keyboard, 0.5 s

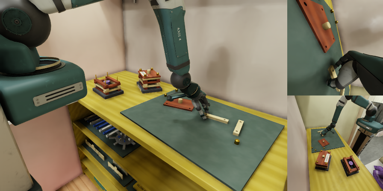R 273 398 652, 43 87 -25, 52 -1 85, 23, tips 15 21 124, 15 73 126, 6 44 75. Base. Camera 424, 0 42 91, 100 1 0

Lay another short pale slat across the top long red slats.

> a1 w2 x12 thumb 0 9 0 index 0 -11 0
